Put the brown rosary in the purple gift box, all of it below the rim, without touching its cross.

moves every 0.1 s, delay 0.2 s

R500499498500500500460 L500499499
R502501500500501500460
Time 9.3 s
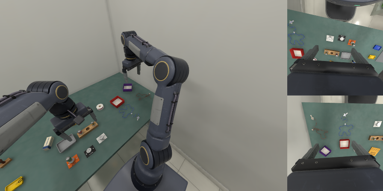C545 R481594386500600500440500420110e523543319 L430608301500600500440500420110e432539223

R504504502501503500460
R507510507501506501460
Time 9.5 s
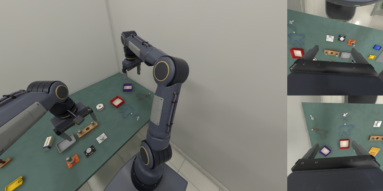C545 R481594386500600500440500420110e523543319 L430608301500600500440500420110e432539223

R511515511501509501460
R516522515502513502460
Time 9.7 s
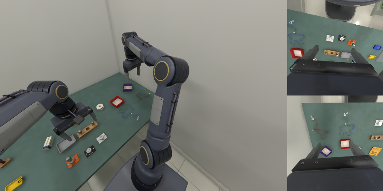C545 R482596387500600500438500422086e523543319 L430608301500600500440500420110e432539223

R518526518502515502460
R520529520503517502500
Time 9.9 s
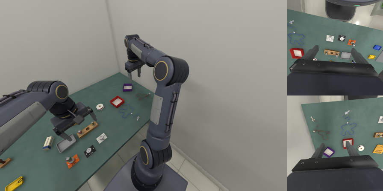C545 R485600390499600501432500427065e523543320 L430608301500600500440500420110e432539223

R521532521503518502500 L500500498
R522533522503519502500
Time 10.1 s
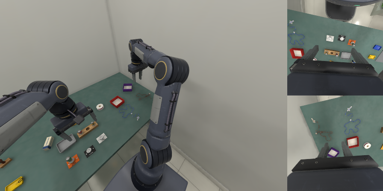C545 R489606394498600502424500436036e523544321 L430608301500600500440500420110e432539223

R521533522503519501500
R521533522503519501500
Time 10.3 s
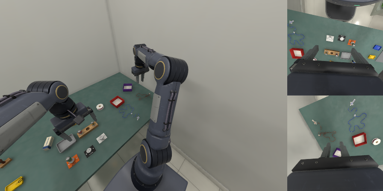C545 R493613399497600505415500447030e523545323 L430608301500600500440500420110e432539223

R521534522504518501500
R521534521504518501500
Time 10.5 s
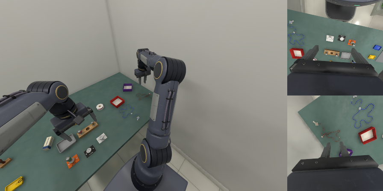C545 R498620404497600507409500459030e523547325 L430608301500600500440500420110e432539223

R520534520504519501500
R519535520504519501500
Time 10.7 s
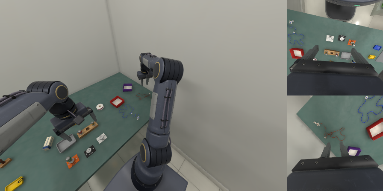C545 R502628409497599510404500472030e523549329 L430608301500600500440500420110e432539223

R518535519504518500500
R517536518503518500500
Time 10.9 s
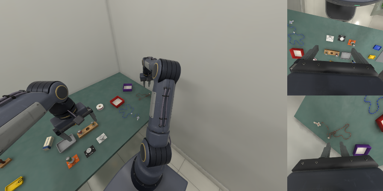C545 R507638415498599513401500489030e522553334 L430608301500600500440500420110e432539223

R515535516503517500500
R512533514503515499500
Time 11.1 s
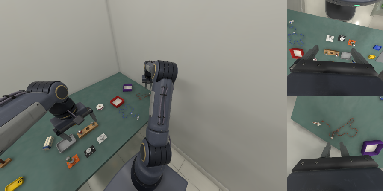C545 R510644418500599515400500499030e521554336 L430608301500600500440500420110e432539223

R509529511503513499500
R506522507503511500500
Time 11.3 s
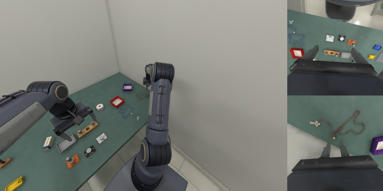C545 R513652422502599517401500512030e520558341 L430608301500600500440500420110e432539223

R503514503502507500500
R501507500501503500500
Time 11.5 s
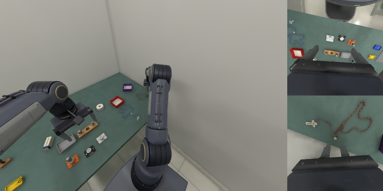C545 R515658424504598518402500521030e519562344 L430608301500600500440500420110e432539223

hold
hold
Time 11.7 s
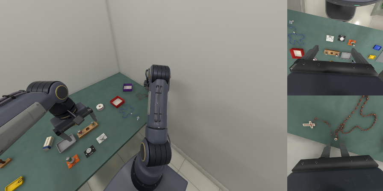C545 R515661425505598519403500525030e518563345 L430608301500600500440500420110e432539223

hold
hold
hold
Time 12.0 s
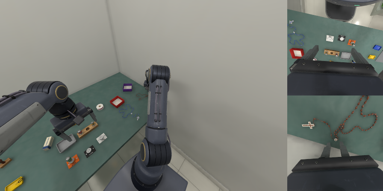C545 R515661425505598519403500526030e518564346 L430608301500600500440500420110e432539223

R500497498
hold
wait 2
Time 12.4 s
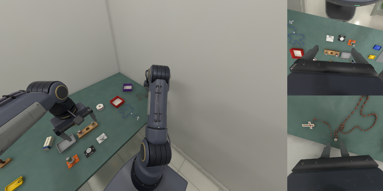C545 R515661425505598519403500525030e518563346 L430608301500600500440500420110e432539223

R499503498
R497506498
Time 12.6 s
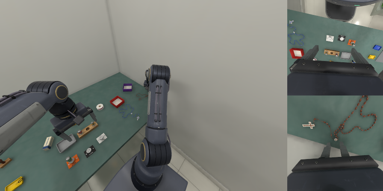C545 R515660425505598519403500525030e518563345 L430608301500600500440500420110e432539223

R497509498
R499508498
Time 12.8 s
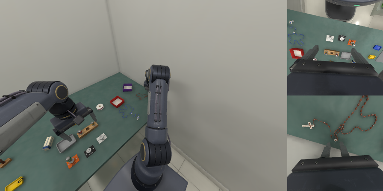C545 R515662424505598519403500525030e518563346 L430608301500600500440500420110e432539223

R500507498
R500504499
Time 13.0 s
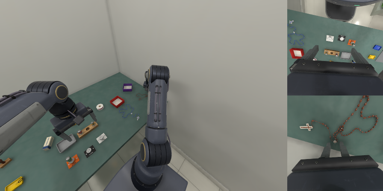C545 R514664424505598519403500525030e517564346 L430608301500600500440500420110e432539223

R500502499
hold
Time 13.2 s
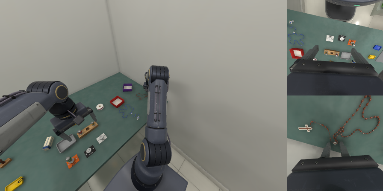C545 R514665424505598519403500525030e517565347 L430608301500600500440500420110e432539223

hold
hold
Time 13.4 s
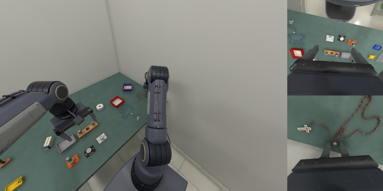C545 R514666424505598519403500525030e517565347 L430608301500600500440500420110e432539223

R500498499500500500477
hold
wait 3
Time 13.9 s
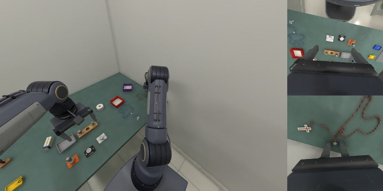C545 R514665424505598519403500525030e517565347 L430608301500600500440500420110e432539223

hold
hold
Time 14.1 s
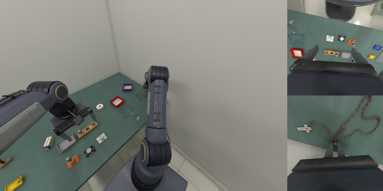C545 R514665424505598519403500525009e517565347 L430608301500600500440500420110e432539223

hold
hold
hold
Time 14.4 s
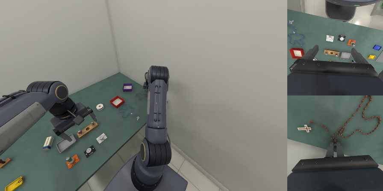C545 R514665424505598519403500525009e517565347 L430608301500600500440500420110e432539223

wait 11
R500492498
R500484498
R500469499
R500458499
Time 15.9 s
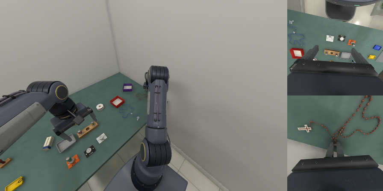C545 R514665424505598519403500525009e517565347 L430608301500600500440500420110e432539223

R500449499501500499500
R501446499502500499500
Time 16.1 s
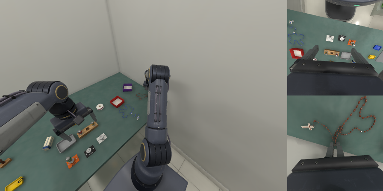C545 R514659424505598519403500525009e518562345 L430608301500600500440500420110e432539223

R500446499502499499500
R500450498503498499500
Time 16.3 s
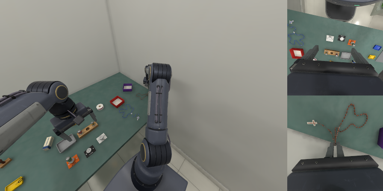C545 R514648424505598520403500525009e518558341 L430608301500600500440500420110e432539223

R500456499504497499500
R501463499505496499500
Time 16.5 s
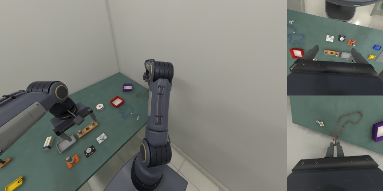C545 R514637424506598521403500525009e519555337 L430608301500600500440500420110e432539223

R500469499505496499500
R499472498505497499500
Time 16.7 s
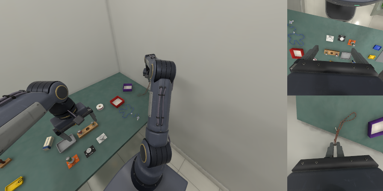C545 R514628424506597524403500523009e519552334 L430608301500600500440500420110e432539223

R500472499505497499500
R500472499505497499500
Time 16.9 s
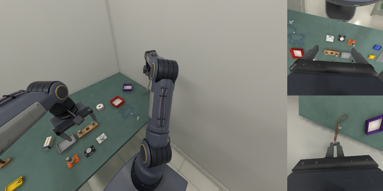C545 R514621424506596528402500520009e520550331 L430608301500600500440500420110e432539223

R497473499505497499500
R494473501505496499500
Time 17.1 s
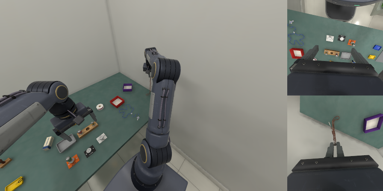C545 R514615424506595532402500518009e521548328 L430608301500600500440500420110e432539223

R488472503506496499500
R481473505506497500500
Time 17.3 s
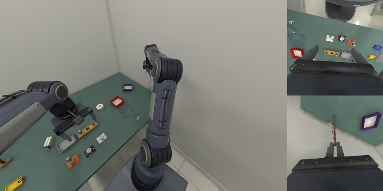C545 R514609424506593535401500515009e521547326 L430608301500600500440500420110e432539223

R473474508505497500500
R467476511505497499500
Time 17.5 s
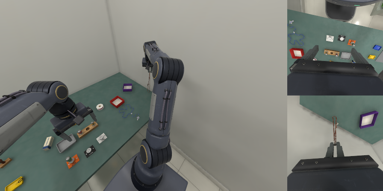C545 R511604425505592539401500512009e521546325 L430608301500600500440500420110e432539223

R460482513505496499500
R457489514506496500500e485508514
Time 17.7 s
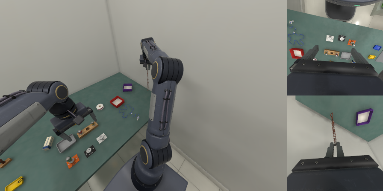C545 R506598427504590543401500510009e520546325 L430608301500600500440500420110e432539223

R454495515506497500500e482511516
R452498516506497500500e477513517
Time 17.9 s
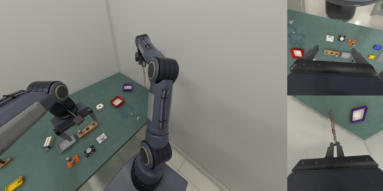C545 R497594430504589546400500507009e517547327 L430608301500600500440500420110e432539223

R450499516506496500500e474514517
R454498515506496500500
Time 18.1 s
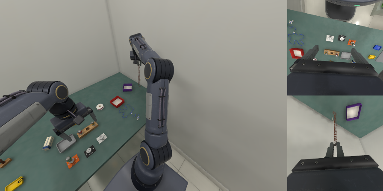C545 R488593433503587550400500505009e513549330 L430608301500600500440500420110e432539223

R458498513506497500500
R464498511505497500500
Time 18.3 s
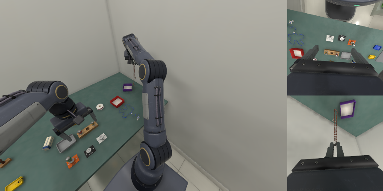C544 R476593441502585553400500503009e506552338 L428609305500600500439500420110e429540227

R471498509505497500500
R478499507504497500500
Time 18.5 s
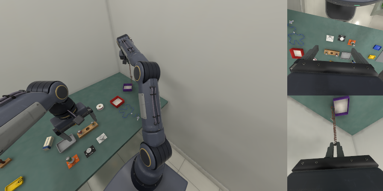C544 R467593444500583556400500501009e500556341 L429609305500600500439500420110e430540227

R485498504
R491498501502499500500
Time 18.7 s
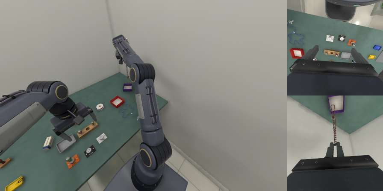C544 R460593447499581559400500499009e496558343 L429609305500600500439500420110e430540227

R496499500
hold
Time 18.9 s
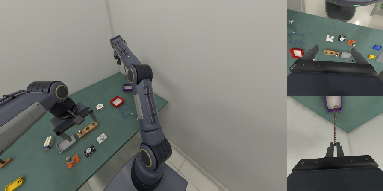C544 R457593448499580560400500497009e494560344 L429609305500600500439500420110e430540227

hold
hold
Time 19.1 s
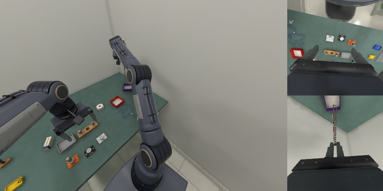C544 R456593448498579561400500497009e493560344 L429609305500600500439500420110e430540227

hold
hold
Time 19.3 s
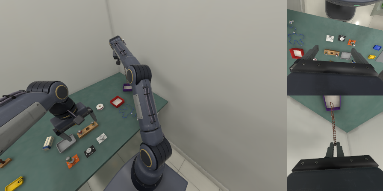C544 R456593448498579561400500497009e493560344 L429609305500600500439500420110e430540227

R501498497
hold
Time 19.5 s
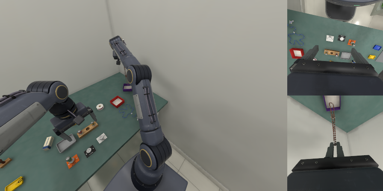C544 R456593448498579561400500497009e493560344 L429609305500600500439500420110e430540227

hold
hold
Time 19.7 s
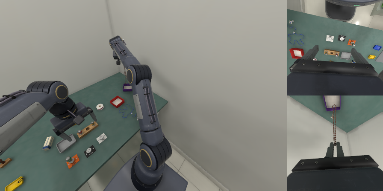C544 R456593448498579561400500497009e494560344 L429609305500600500439500420110e430540227

hold
hold
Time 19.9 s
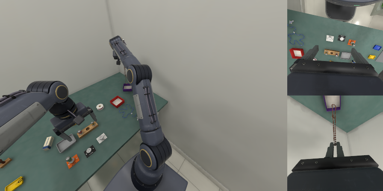C544 R456593448498579561400500497009e494560344 L429609305500600500439500420110e430540227

hold
hold
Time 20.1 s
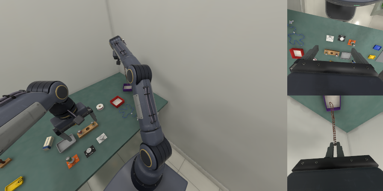C544 R456593448498579561400500497009e494560344 L429609305500600500439500420110e430540227

hold
hold
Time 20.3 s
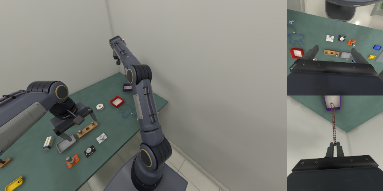C544 R456593448498579561400500497009e494560344 L429609305500600500439500420110e430540227

hold
hold
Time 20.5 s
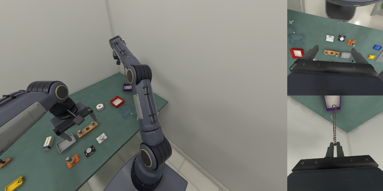C544 R456593448498579561400500497009e494560344 L429609305500600500439500420110e430540227

hold
hold
